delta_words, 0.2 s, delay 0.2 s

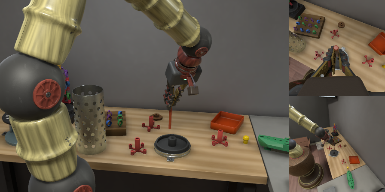R 86 431 1001, -17 84 51, 95 0 32, 7. Base. Camera 606, 0 38 92, 100 0 0

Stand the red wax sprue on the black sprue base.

R right 9 down 19 near 12 tipaway 0 close 7 B500500500
